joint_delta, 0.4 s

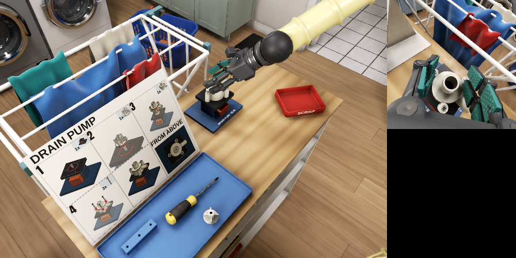R joints 95 56 55 110 28 29 72, 807 -251 152, 68 29 -68, 40 -92 1, 57. Torso joints 813. Camera 418 387 817, 37 -51 -78, -80 -60 0

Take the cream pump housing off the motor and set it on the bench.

R499500500500500500501478
